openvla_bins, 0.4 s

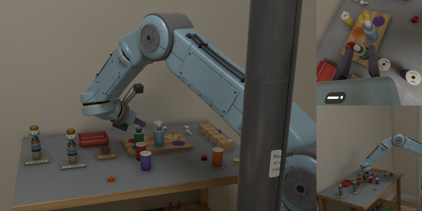R -55 55 1185, 59 33 73, 71 20 -67, 36. Base. Camera 1297, 0 -96 -28

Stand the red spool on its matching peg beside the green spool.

136 155 100 100 121 154 140 128 128 128
